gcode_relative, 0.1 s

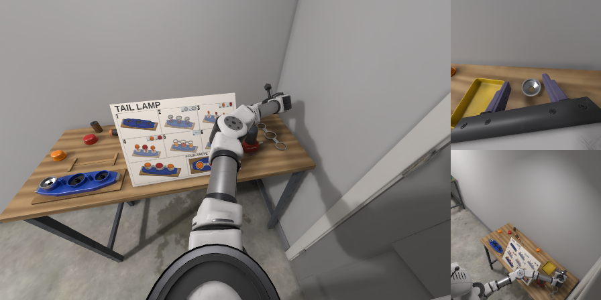R 996 -279 71, 79 32 -53, 37 -93 -1, 66. Base. Camera 250 -13 539, 69 -11 -71, -16 -99 0

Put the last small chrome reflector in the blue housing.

G91 G1 X4.1 Y0.7 Z-7.0
